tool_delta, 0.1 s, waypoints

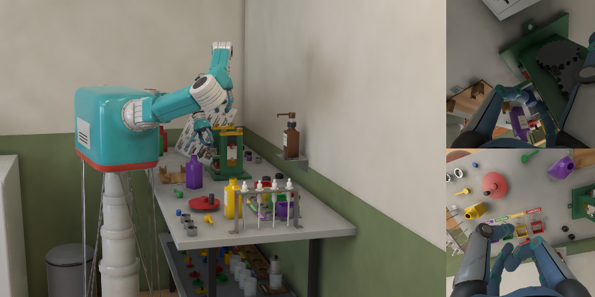R -5 300 2131, -1 100 -1, 73 1 68, 31, tips 0 -21 123, -17 0 87, 0 23 123, -25 0 123. L -74 536 2586, 25 91 -32, 84 -4 54, 126, tips 0 99 105, -7 0 111, 0 -99 106, -46 0 124. Base. Camera 646, 0 21 98, 100 0 0

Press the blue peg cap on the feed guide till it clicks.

R500500501500500500501t500501499i500500500m500500500r500500500 L494501478t500499500i500500500m500500500r499500500 B500500500
